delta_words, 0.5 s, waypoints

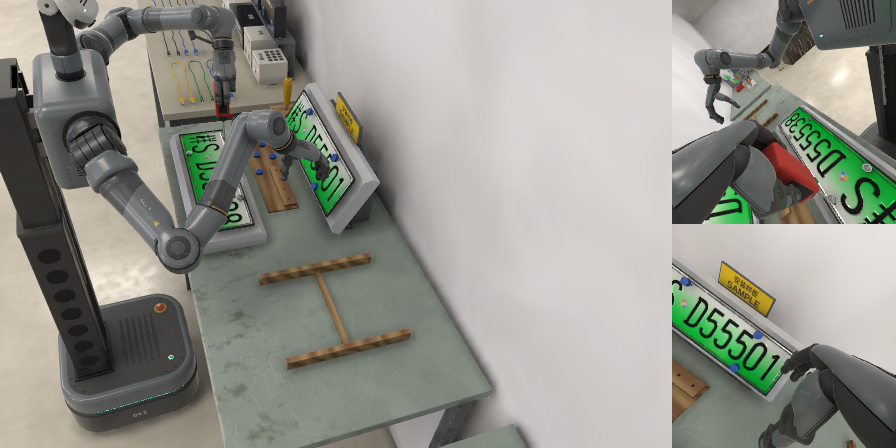R -7 943 1180, -3 100 9, 92 -1 38, 80, tips 17 -2 124, 28 95 125, 6 95 125, -17 95 121. L -268 939 1523, 0 100 0, -25 0 97, 35, tips 17 -21 123, 26 -72 125, 6 -72 125, -14 -43 57. Base. Camera 1209, 6 69 72, 100 -9 0

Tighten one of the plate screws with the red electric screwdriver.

R down 1 near 1 tipaway 0 open 1t500501500i500500500m500500500r500500500 L left 2 down 8 near 2 tipaway 0 close 15t507448474i498529490m500528487r500500500 B500500500
